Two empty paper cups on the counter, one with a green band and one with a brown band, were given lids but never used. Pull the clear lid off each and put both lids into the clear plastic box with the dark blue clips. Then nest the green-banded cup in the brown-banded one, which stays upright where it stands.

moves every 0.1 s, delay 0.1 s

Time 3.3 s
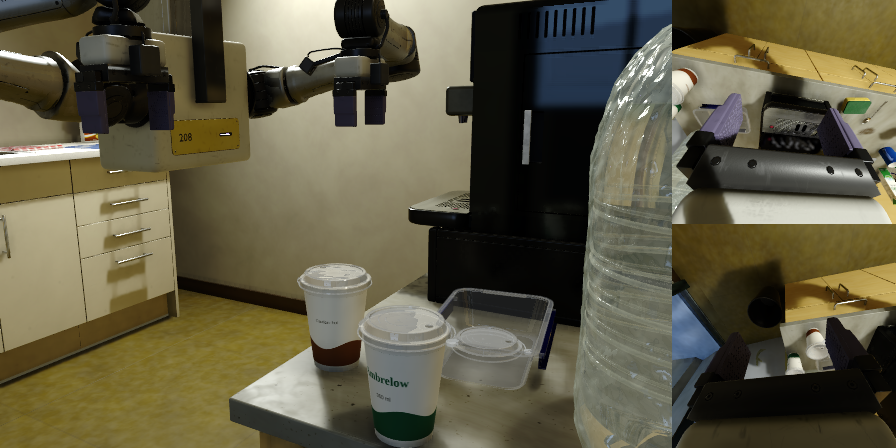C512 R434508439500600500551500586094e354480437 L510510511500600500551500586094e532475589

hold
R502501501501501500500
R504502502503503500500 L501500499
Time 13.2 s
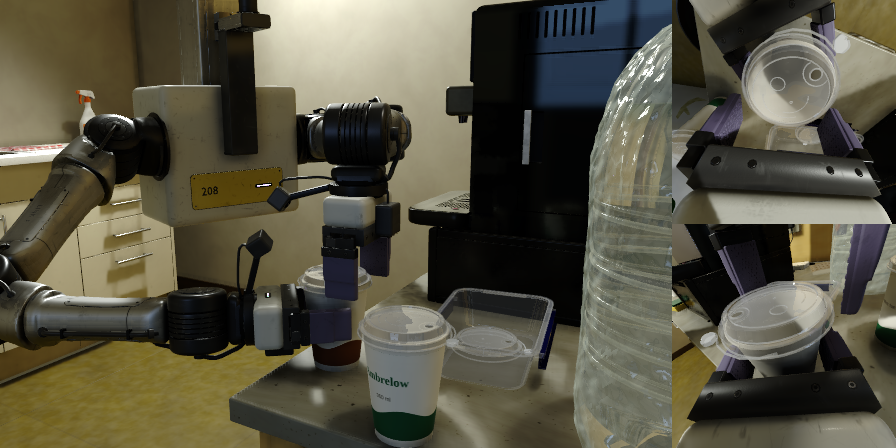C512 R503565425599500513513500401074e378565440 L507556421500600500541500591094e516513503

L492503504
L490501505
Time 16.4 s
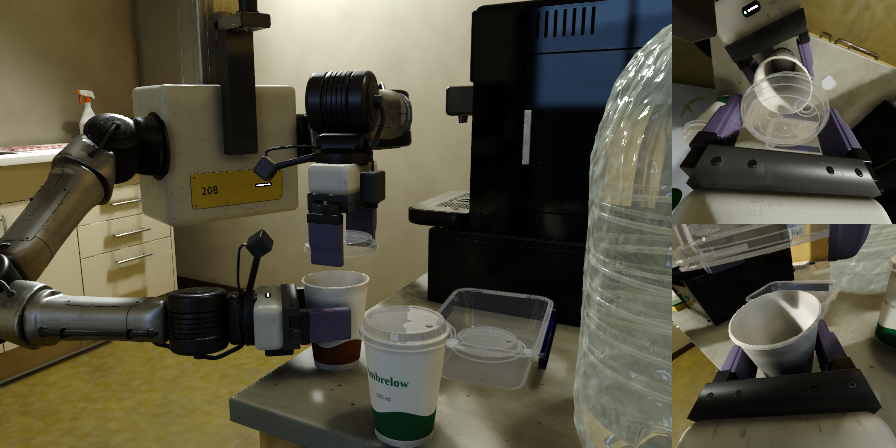C512 R503565425599500513513500401072e379565440 L504546424500600500540500592091e519508504

R493499499 L545501504502500496500
R485499498e487505506 L549502504502499495500
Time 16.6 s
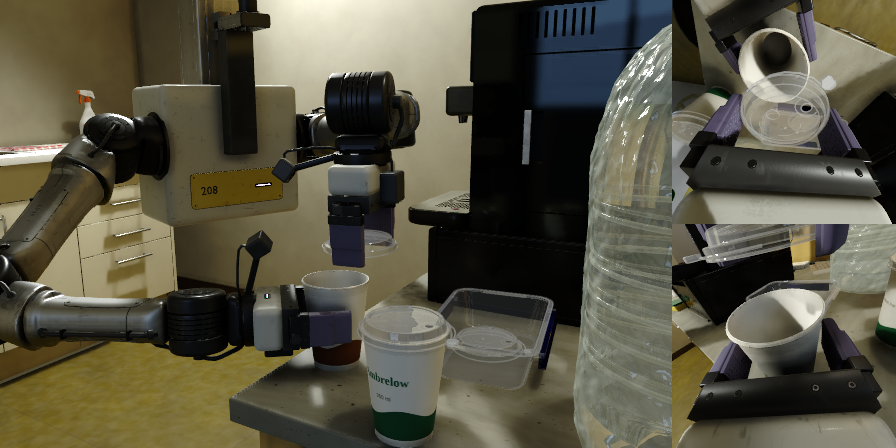C512 R503565425599500513513500401090e378565440 L511547425502600502540497592091e522508505

R471500497 L549502504502499495500
R461501494 L548503505502500495500
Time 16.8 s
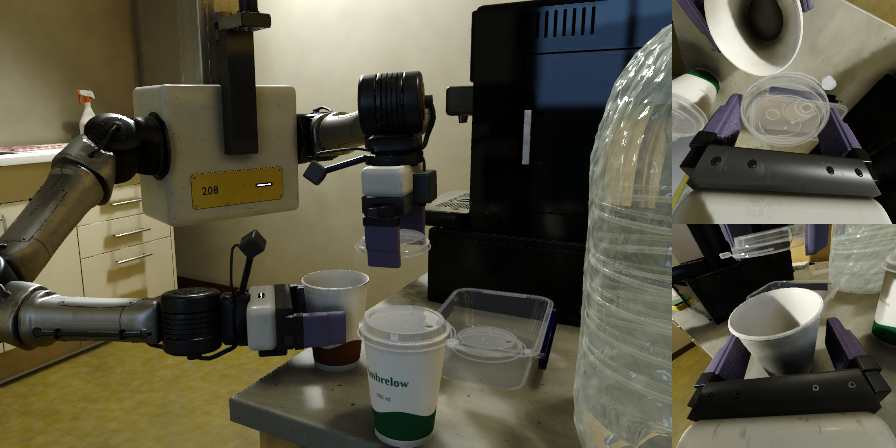C512 R500565424599500513513500401094e376566441 L522547426506600503539495592091e524508506

R464500482e477504510 L547505505502500495500
R477500468e494506506 L546508504502500495500
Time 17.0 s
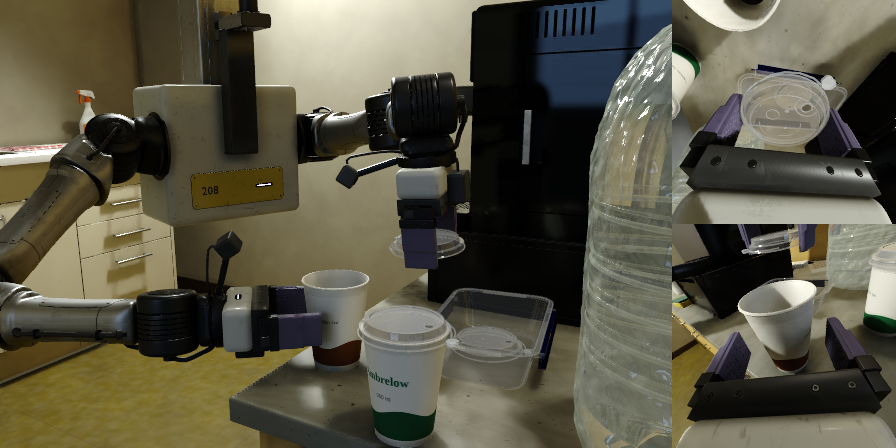C512 R492565423599500513513500401094e369566443 L533548428509599505539492592091e525509507

R498500458 L538517503503499495500
R515499453 L527525503503499495500
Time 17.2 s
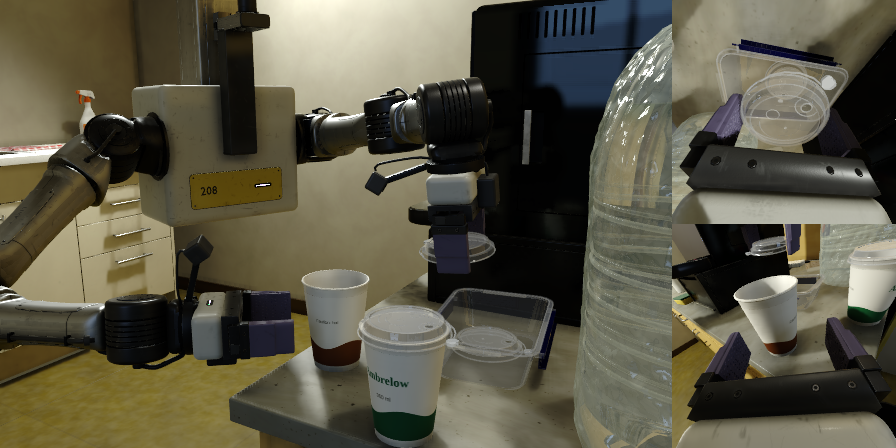C512 R486565416599500513513500401094e367567445 L543549429512599507539489592091e525510506

R521499451 L514524502502500496500
R521500451 L505516501
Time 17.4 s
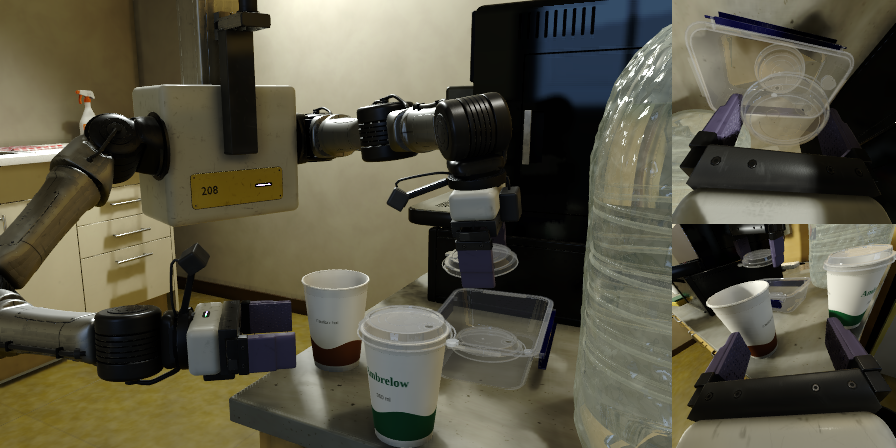C512 R489565406599500513513500401094e374568443 L549555430516598509537485592091e522513505

R520500454 L501508500500500499500
R518500458 L500503500
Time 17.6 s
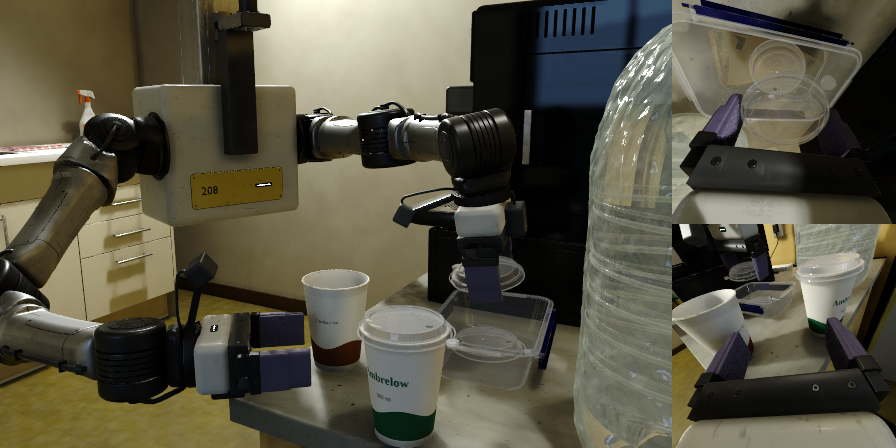C512 R493565395599500514514500401094e384567441 L550558430517598510537484591091e522515505

R514500468
R509500481
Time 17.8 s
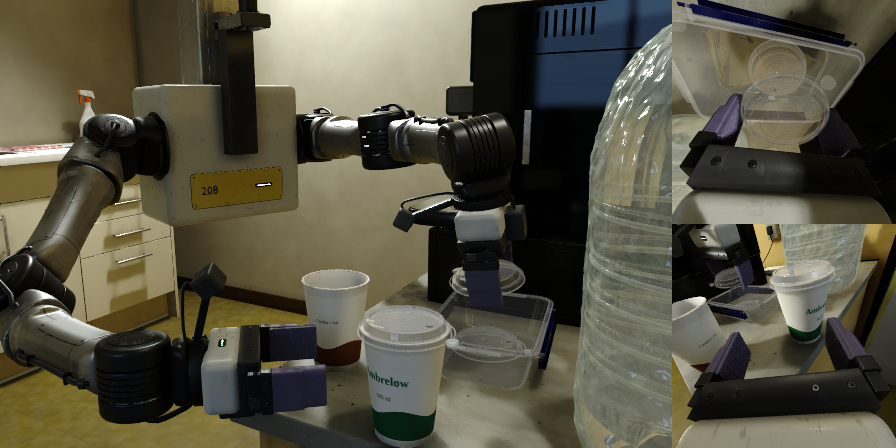C512 R497565386599500514514500401094e395565438 L551559430518598510537484591091e522516505

R504501492
hold
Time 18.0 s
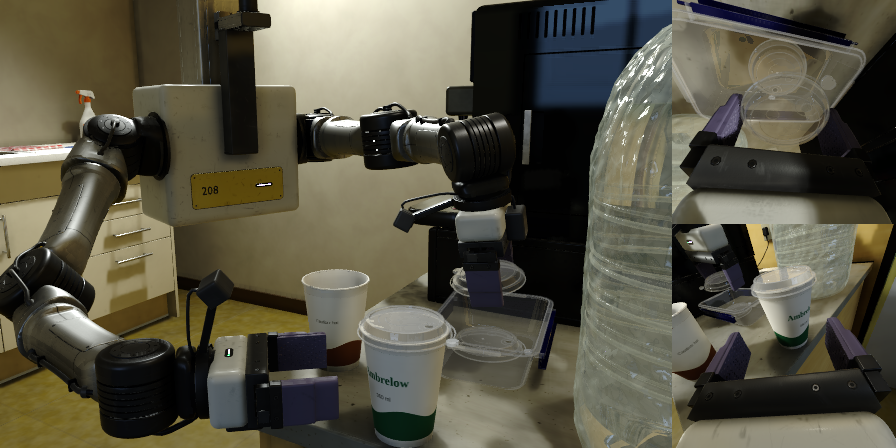C512 R500565382599500514514500401094e400562438 L551559430518598510537484591091e523516505

L499500500
hold
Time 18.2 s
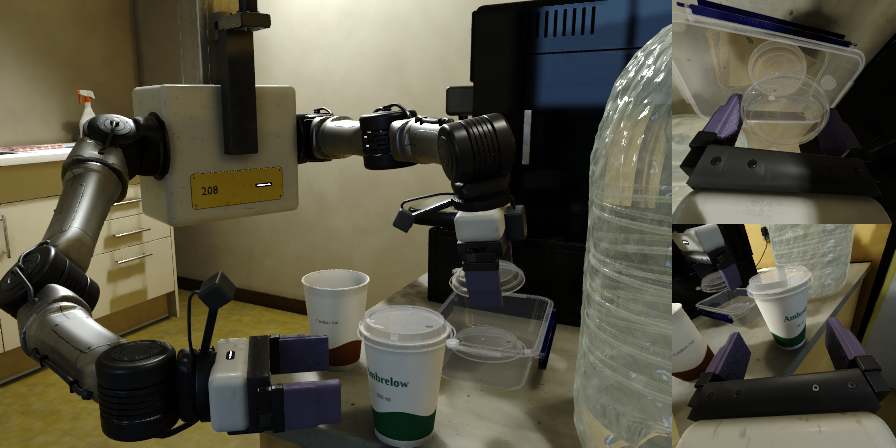C512 R500565381599500513513500401094e401562437 L551559430518598510537484591091e523516505

hold
hold
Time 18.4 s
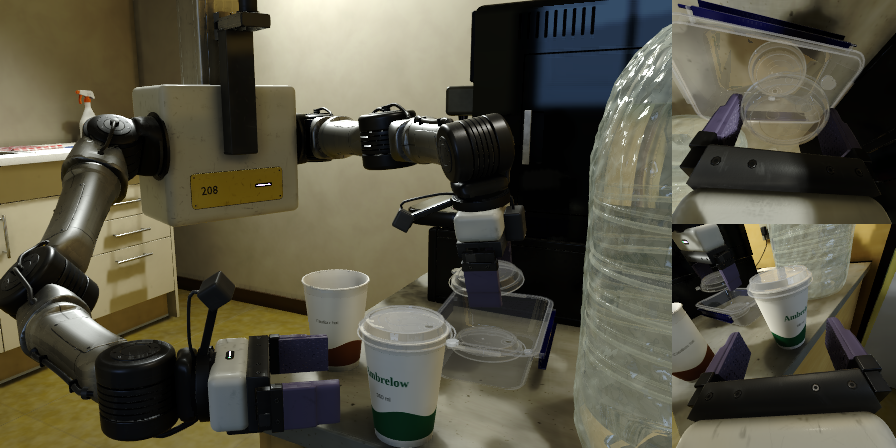C512 R500565381599500513513500401094e401562437 L550559430518598510537484591091e522516505

R500500500
hold
hold
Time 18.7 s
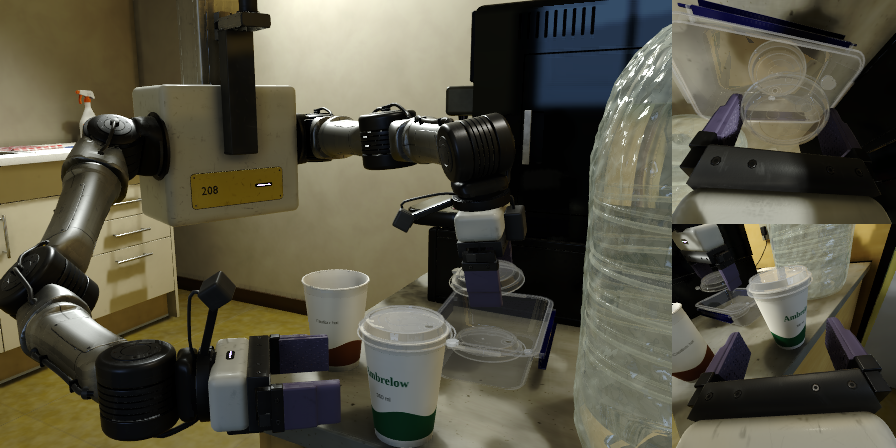C512 R500565381599500513513500401094e401562437 L550559430518598510537484591091e522516505

R508500501500500500497 L500506499
R516500502 L500513498
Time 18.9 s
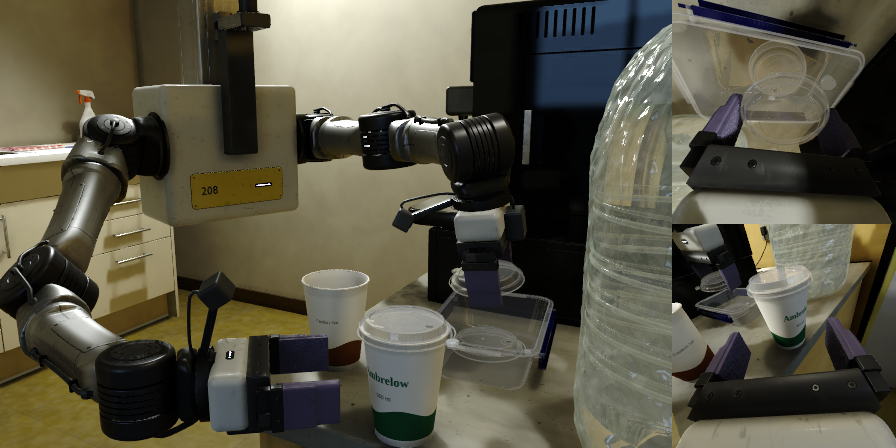C512 R500565381599500513513500401094e401562437 L550559430518598510537484591091e522516505

R525500503500499500500 L501520499
R530499504 L501523500
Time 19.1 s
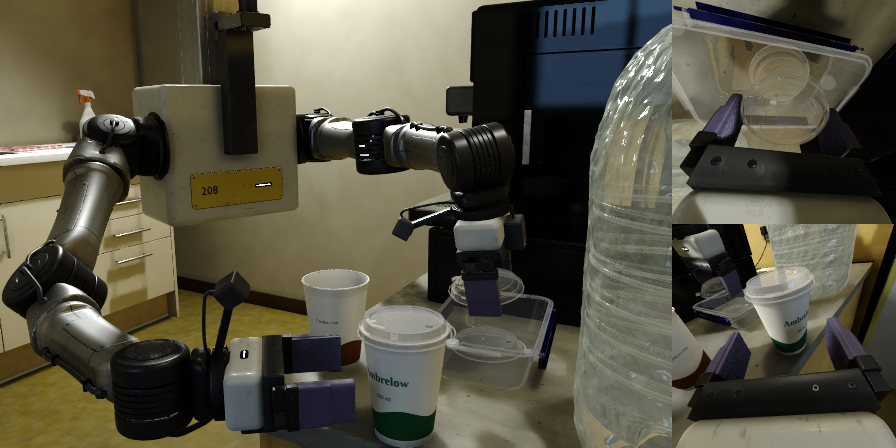C512 R504565382599500513513500401094e404562438 L550563430518598510537484591091e520517504

R532500504 L502524500
R528500504500501500497 L503523501e504512502
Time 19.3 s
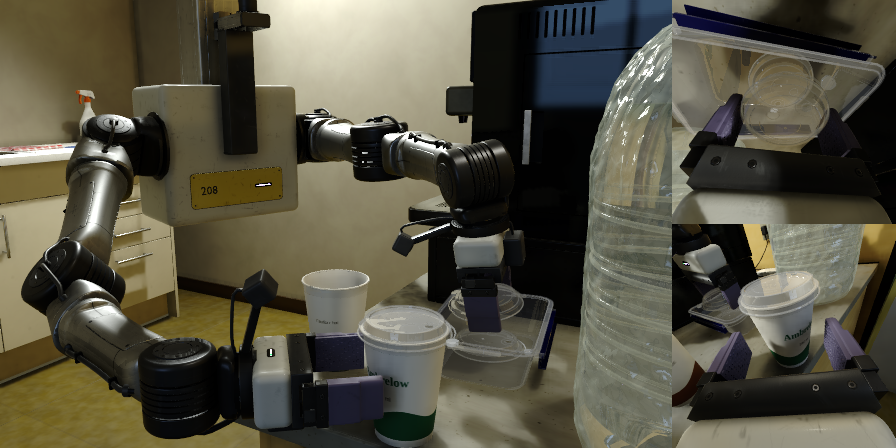C512 R511565383599500514514500401091e411560438 L551568430518598510537484591091e519520503

R522500503 L502520501e502510501
R516500502500500500497 L501515501500500500510e494509498
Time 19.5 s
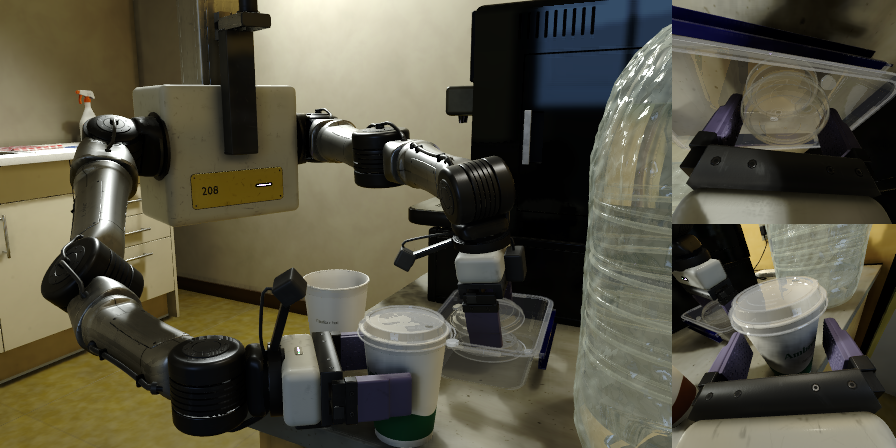C512 R517565384599500514514500401088e417559439 L551573430518598510537484591091e519523503

R509500501 L499507500e492505498
R503500500500500500497 L500503500
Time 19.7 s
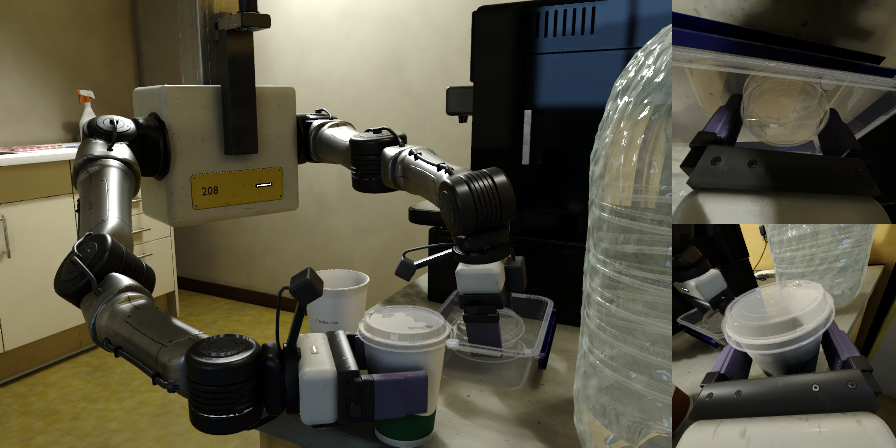C512 R520565384599500514514500401085e421558439 L551575430518598510537484591091e518525503

R500499499
R500500500500500500497
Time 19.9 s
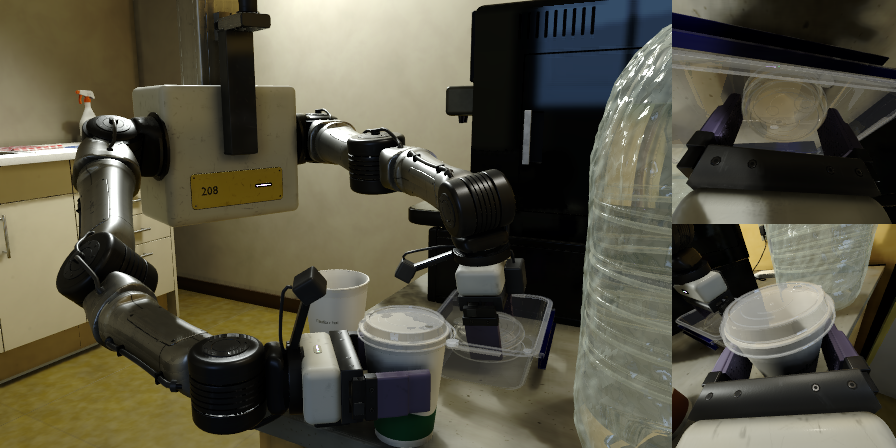C512 R520565384599500514514500401082e422558440 L551576430518598510537484591094e517525503

hold
R500500500500500500497
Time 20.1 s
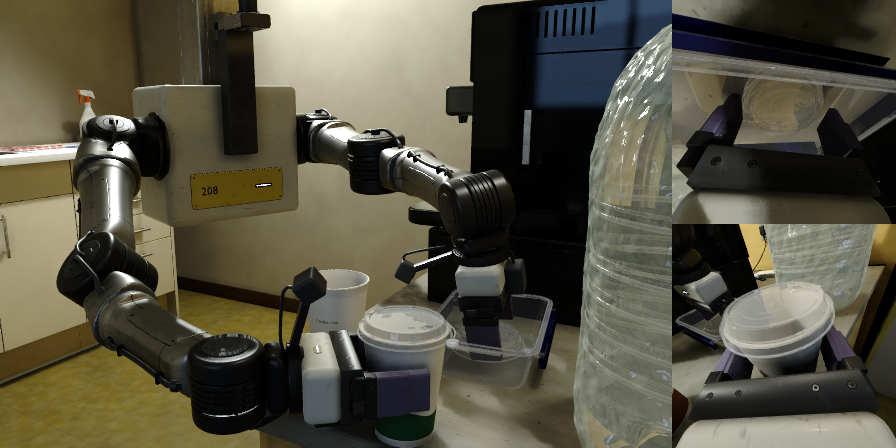C512 R521565384599500514514500401079e422558440 L551576430518598510537484591094e517525503

hold
R499500500500500500497
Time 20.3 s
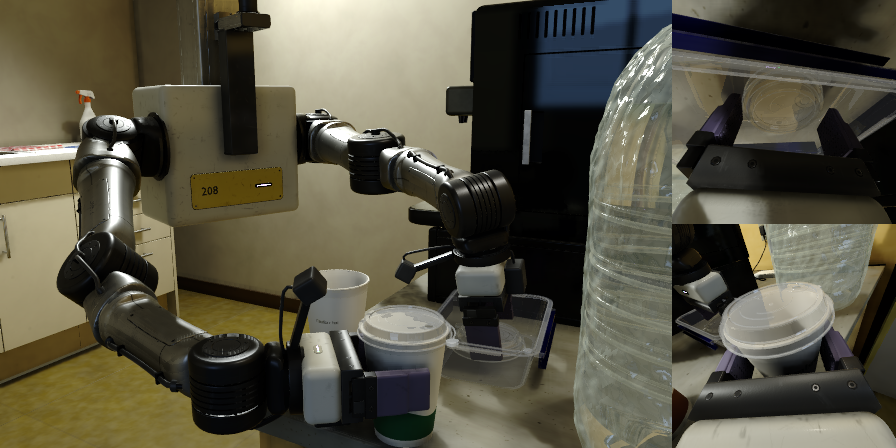C512 R520565384599500514514500401076e422558440 L551576430518598510537484591094e517525503

hold
R500500500500500500497
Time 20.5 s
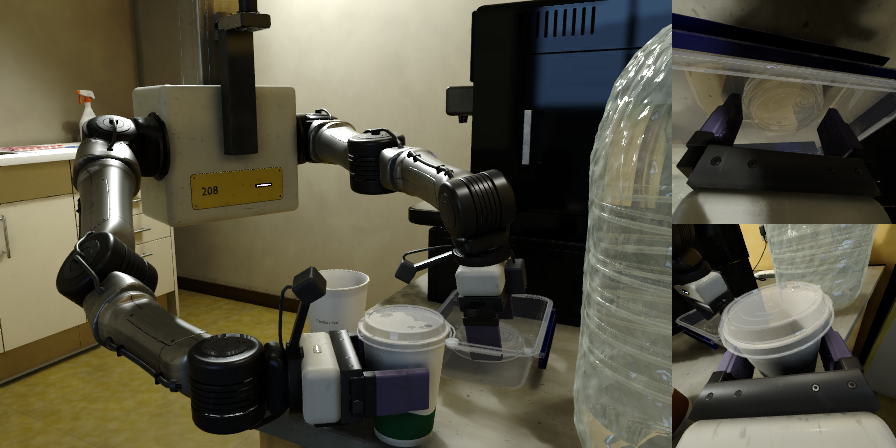C512 R520565384599500514514500401074e422558440 L551576430518598510537484591094e517525503

hold
R500500500500500500497
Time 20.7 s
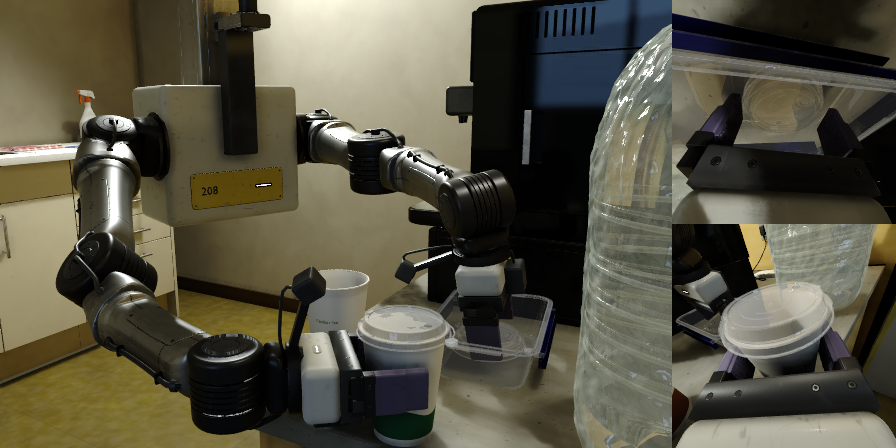C512 R520565384599500514514500401073e422558440 L551576430518598510537484591094e517525503

hold
R500500500500500500497 L499496500
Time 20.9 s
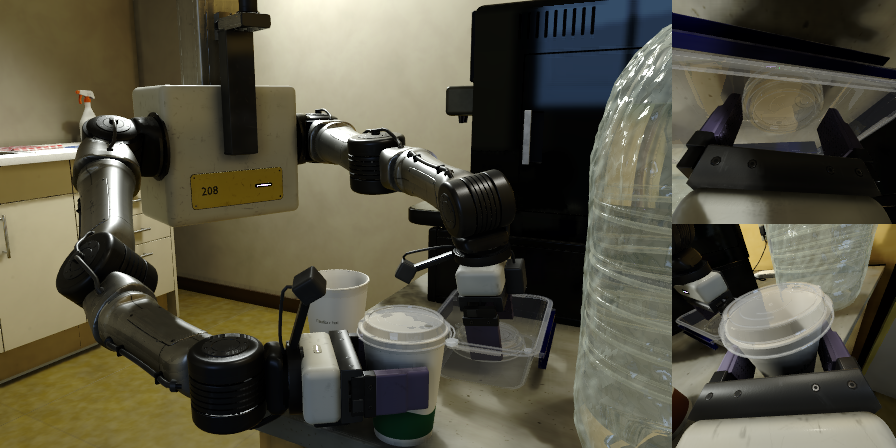C512 R520565384599500514514500401072e422558440 L551576430518598510537484591094e517525503

L499489499
R500498500500500500497 L496477498500499500500e512486503
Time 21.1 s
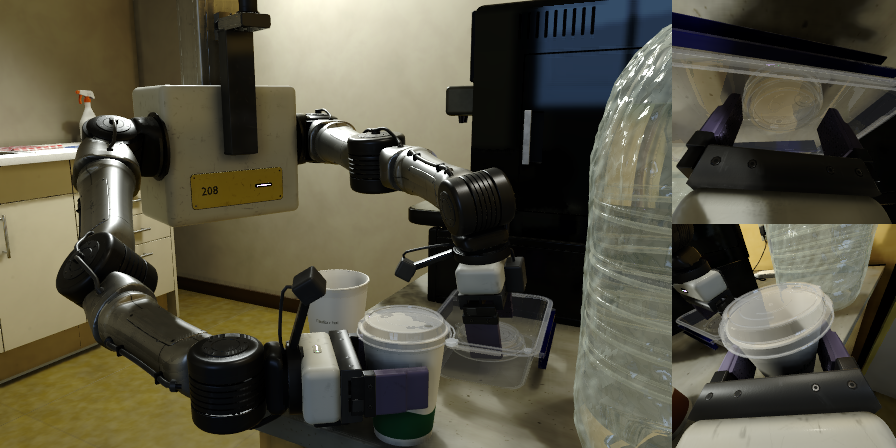C512 R520565384599500514514500401071e422558440 L551576430518598510537484591094e517525503

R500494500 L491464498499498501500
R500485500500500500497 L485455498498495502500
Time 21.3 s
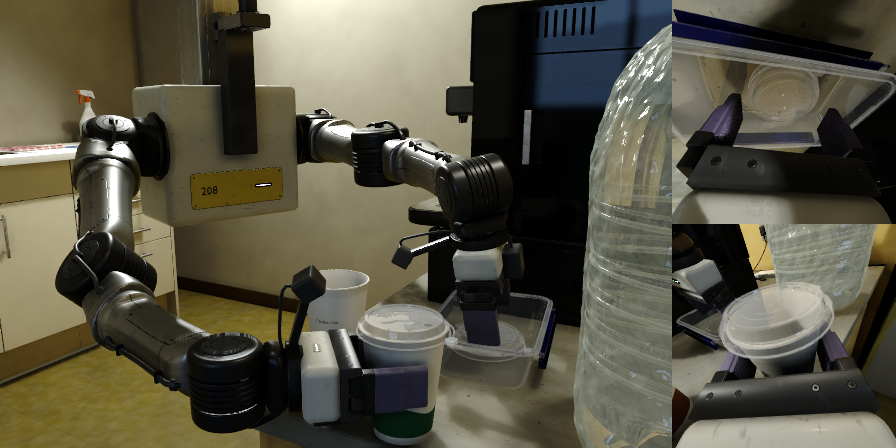C512 R520564384599500514514500401069e422558440 L550569430518598510536484592094e519522503

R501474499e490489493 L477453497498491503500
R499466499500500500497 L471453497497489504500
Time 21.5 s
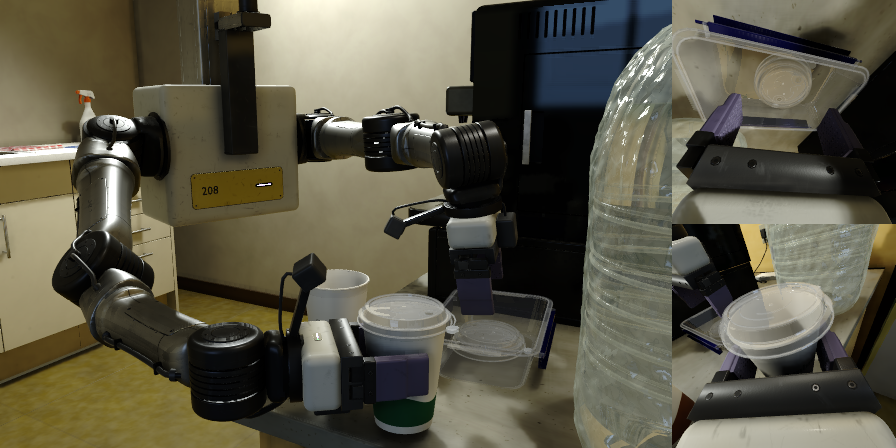C512 R521560384599500514514500401069e421557439 L546559429516598509532486594094e524517505

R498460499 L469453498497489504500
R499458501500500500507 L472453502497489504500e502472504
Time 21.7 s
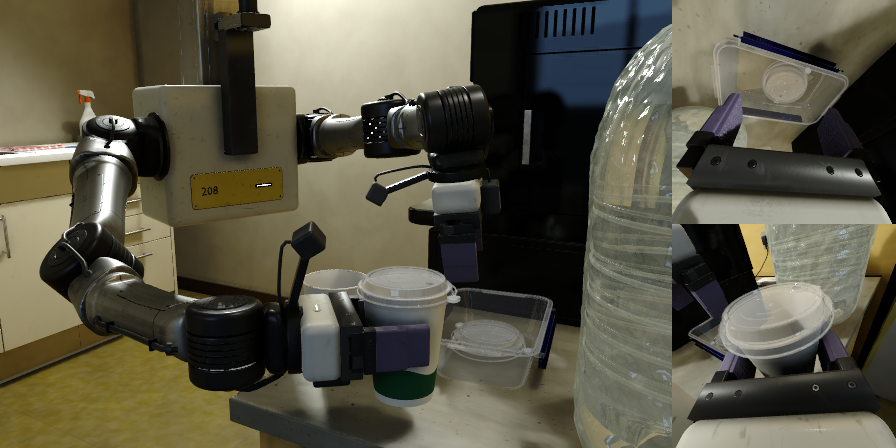C512 R520552384599500514514501401070e418554437 L539548428512599508524490596094e523511505

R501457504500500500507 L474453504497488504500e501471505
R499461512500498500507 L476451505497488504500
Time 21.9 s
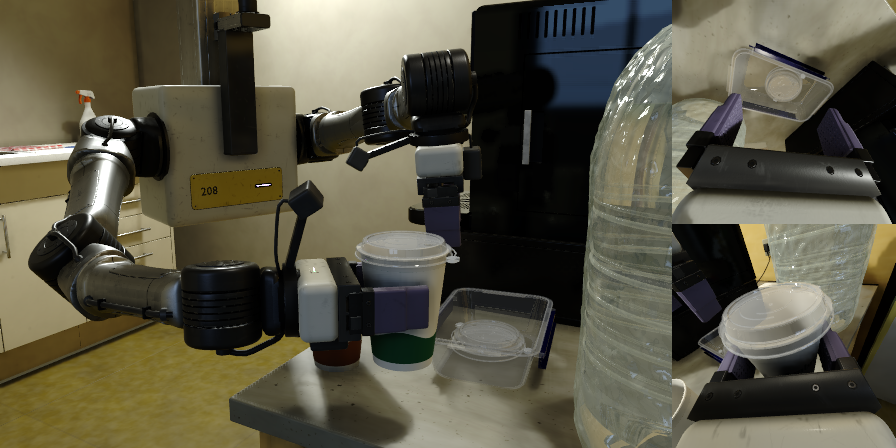C512 R520545384599500514514500401072e416550435 L535541428510599507519492598094e523505506

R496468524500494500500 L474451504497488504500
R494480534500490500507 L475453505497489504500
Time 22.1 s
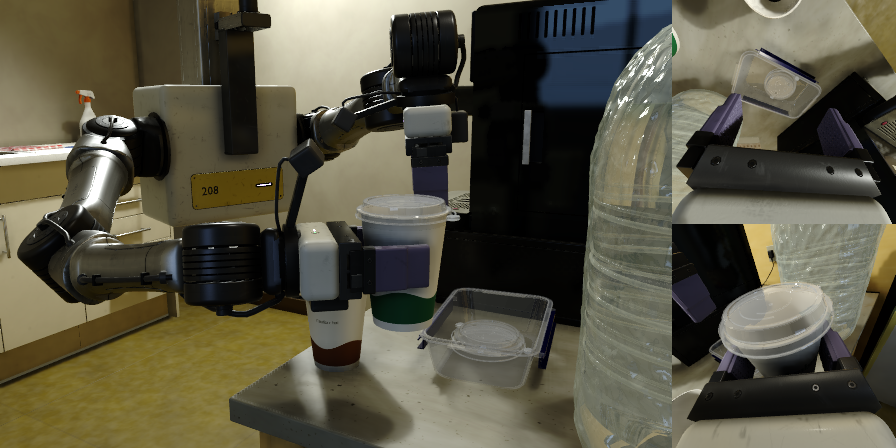C512 R520535388599500516516500401073e414547433 L528527430506600504507495600094e523499507

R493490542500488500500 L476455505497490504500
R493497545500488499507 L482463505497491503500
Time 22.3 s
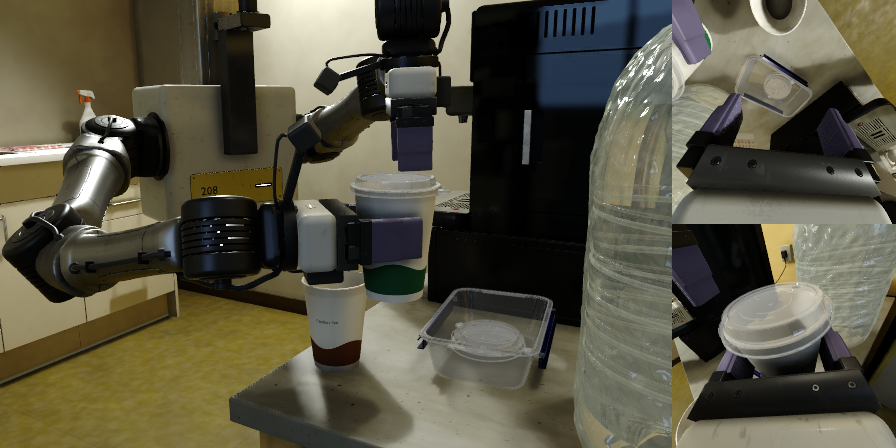C512 R518531396597500524524500403074e410547432 L522517431503600502499498600094e522494508

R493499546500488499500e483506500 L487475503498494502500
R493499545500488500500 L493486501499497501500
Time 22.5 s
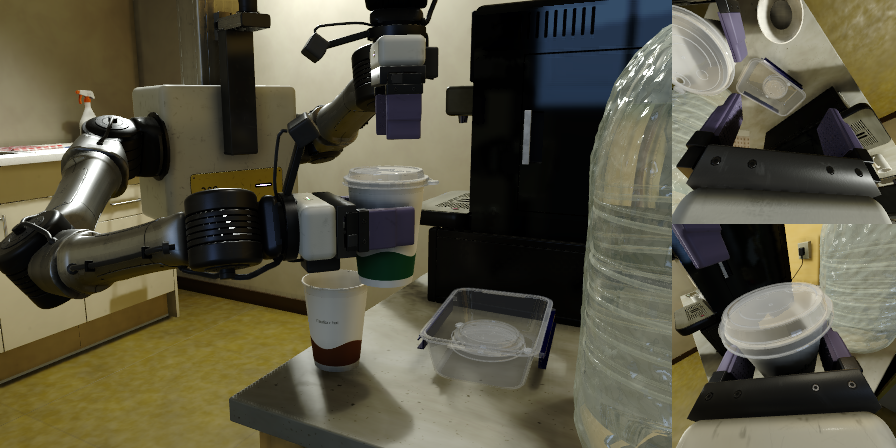C512 R517531403595500530530500405073e406549432 L519511431501600500494500600094e520490509

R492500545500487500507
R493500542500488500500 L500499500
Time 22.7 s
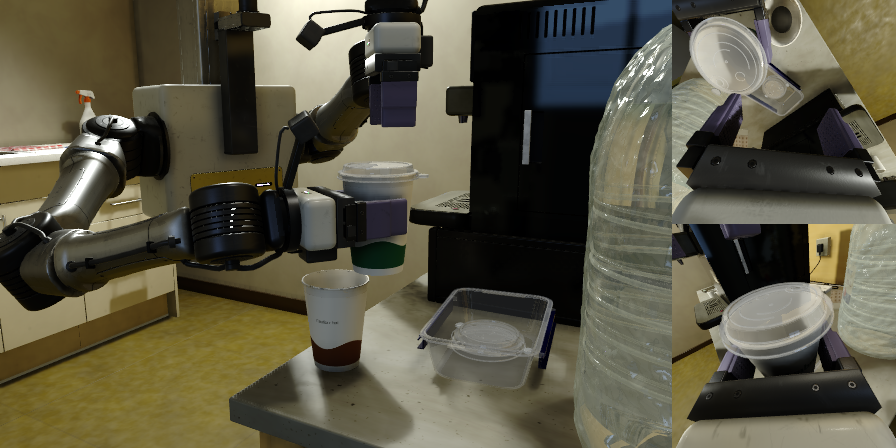C512 R515530413592500538538500408072e402549432 L518507431500600500491500600094e518488509

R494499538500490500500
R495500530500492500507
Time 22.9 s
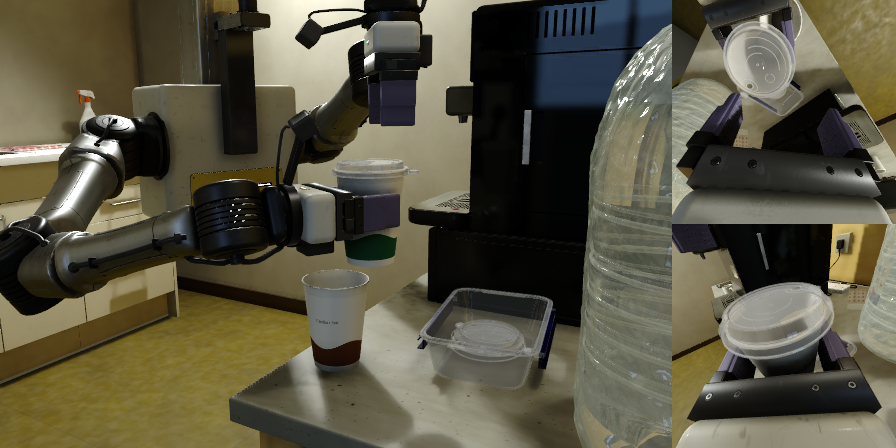C512 R514530423589500547547500411071e400551432 L517507431500600500491500600094e518488509

R496500519500494500500
R498499510500497500507
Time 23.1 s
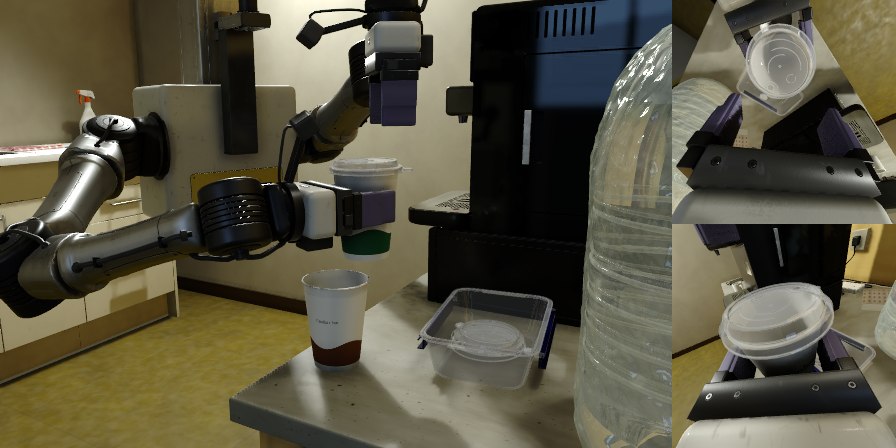C512 R512530431585500553553500415070e399552433 L518507432500600500491500600094e518488509

R500500504
R500500501500499500507
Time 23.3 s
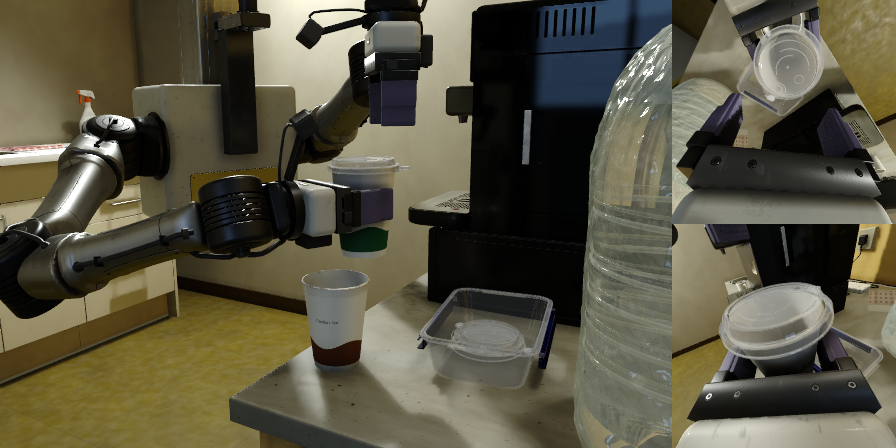C512 R512530432584500554554500416069e399552433 L518507431500600500491500600094e518488509

R500500500
R500500500500500500507
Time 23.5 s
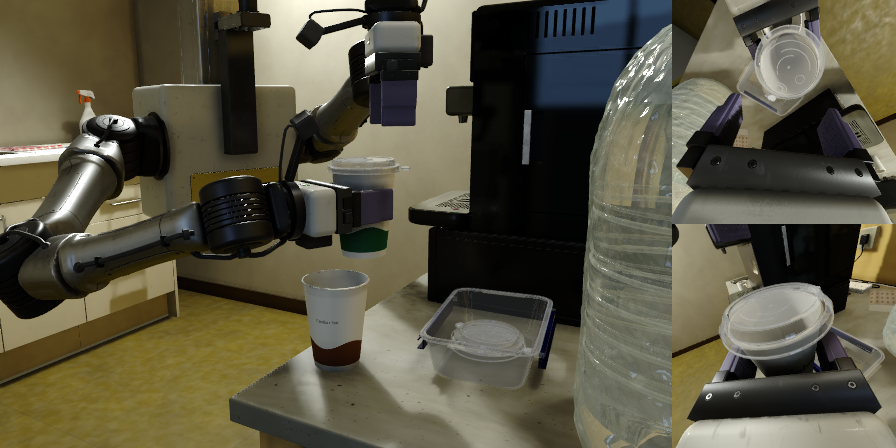C512 R512530432584500555555500416068e399552433 L518507432500600500491500600094e518488509

L500504500
R500500500500500500507 L499511500
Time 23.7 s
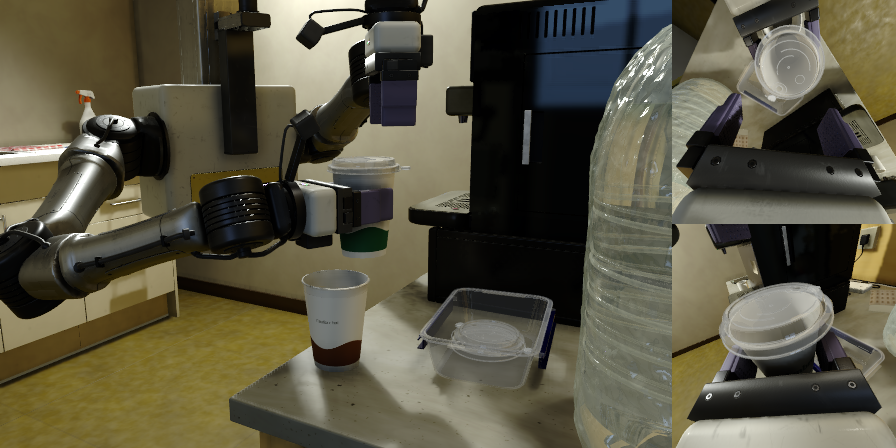C512 R512530432584500555555500416067e399552433 L518507431500600500491500600094e518488509

L499518500
R501500500500500500507 L499522501
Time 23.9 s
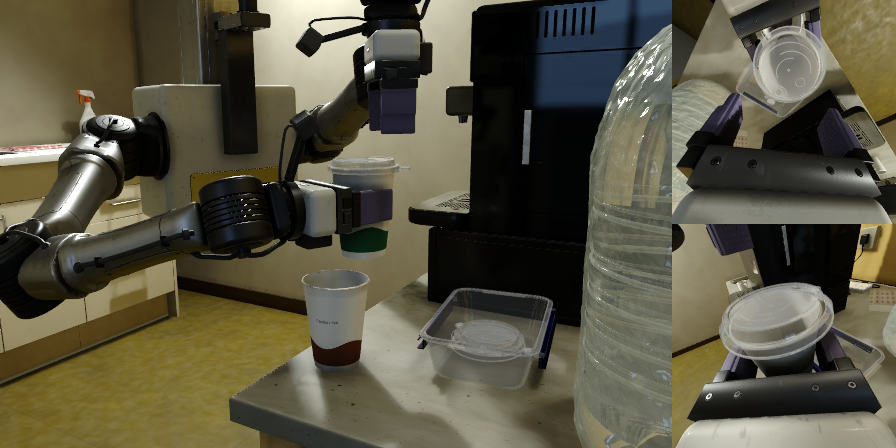C512 R512530432584500555555500416067e399552433 L517509431500600500491500600094e520489509

L500522501
R500500500 L500519500e510508502
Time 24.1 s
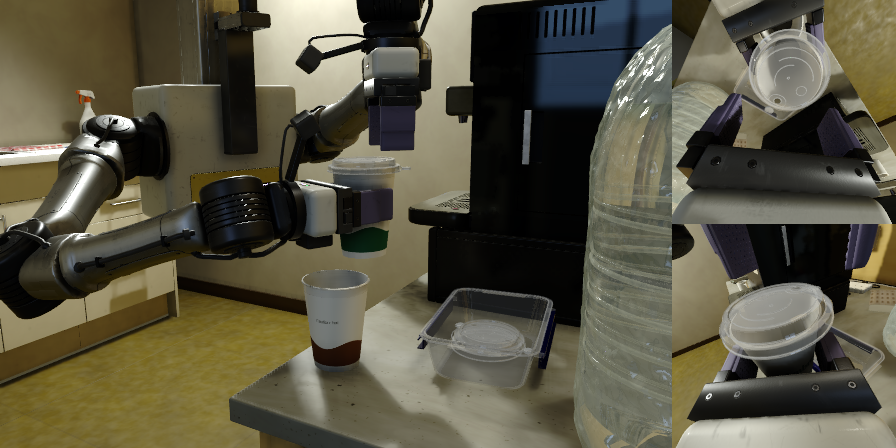C512 R512530432584500555555500416066e399552433 L517514432500600500491500600094e524492510

R499500500500500500507 L498516500e506504500
L495513500
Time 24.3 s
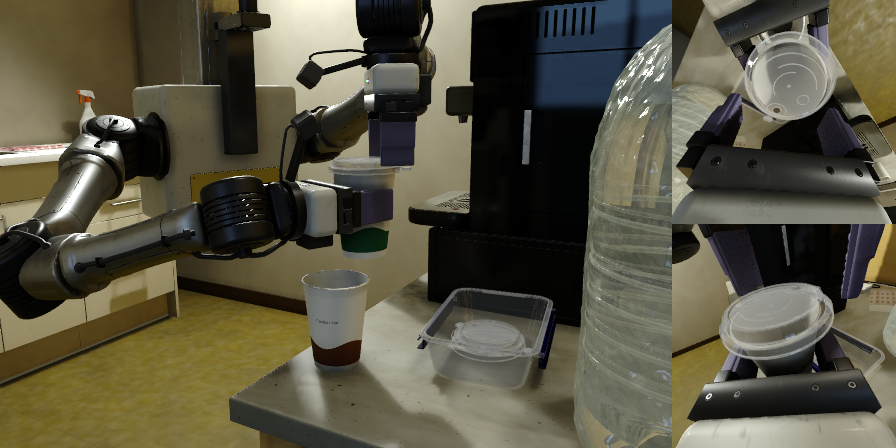C512 R512530432584500555555500416065e399552433 L517519432500600500491500600094e526494510

L492509499
R500500500500500499507 L490504499
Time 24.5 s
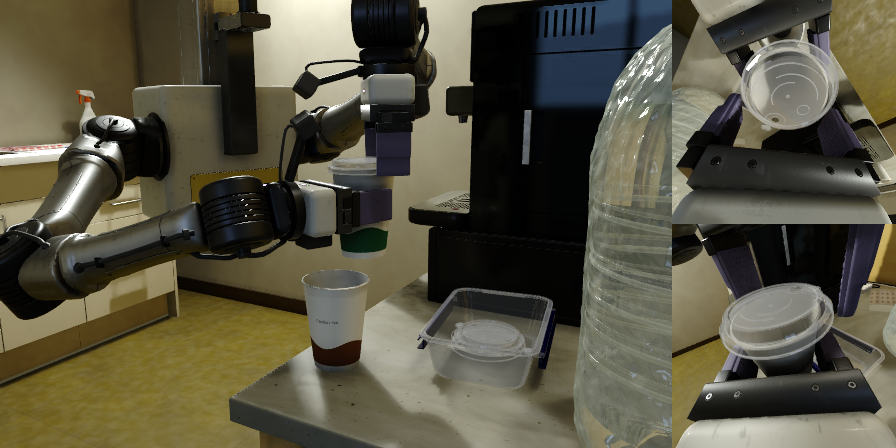C512 R512530432584500555555500416065e399552433 L516522432500600500491500600094e527495510

L488501499
L488500499
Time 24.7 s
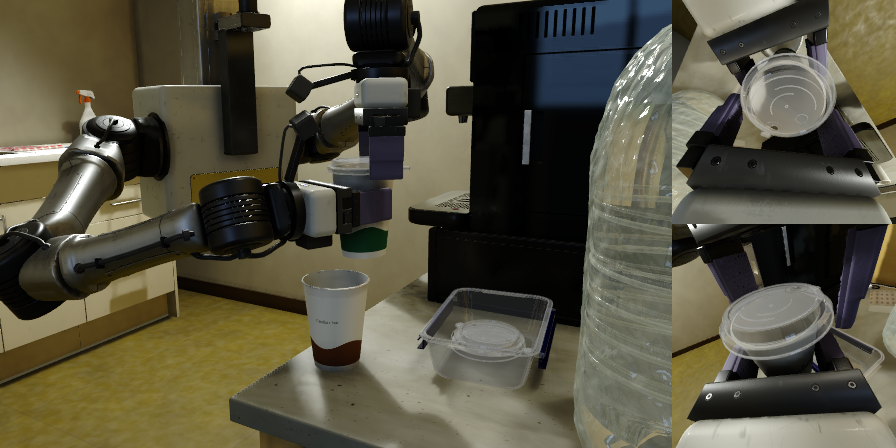C512 R512530432584500555555500416064e399553433 L514522431500600500491500600094e527495510

L491500499
R500500500500500501507
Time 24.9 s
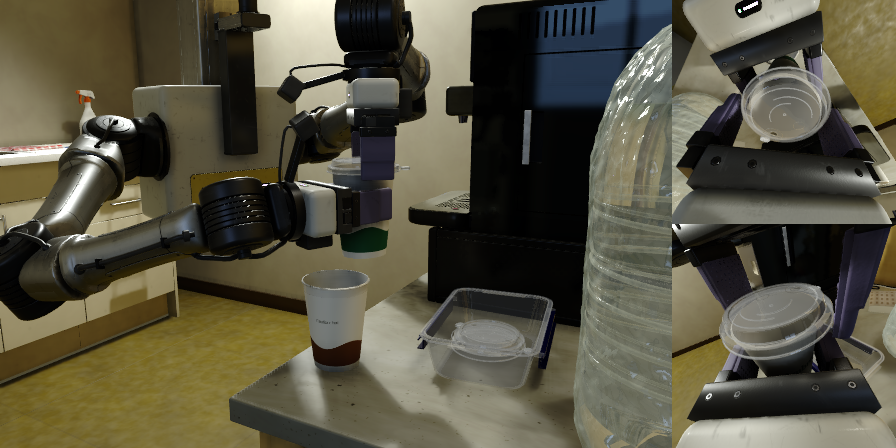C512 R512530432584499555555500416064e399553433 L511522431500600500491500600094e526495510

L499500500
L500500500500499500460
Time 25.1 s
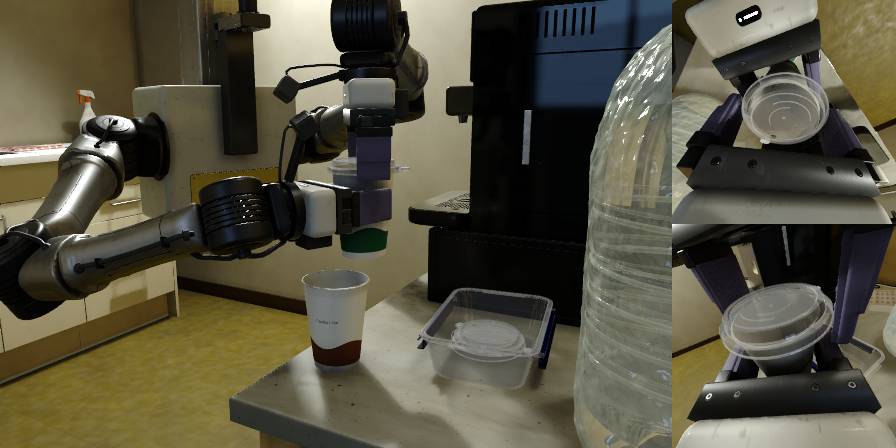C512 R512530432584500555555500416063e399553433 L510522431500600500491500600094e525495509

L500500500500499500460
L500500500500500500460
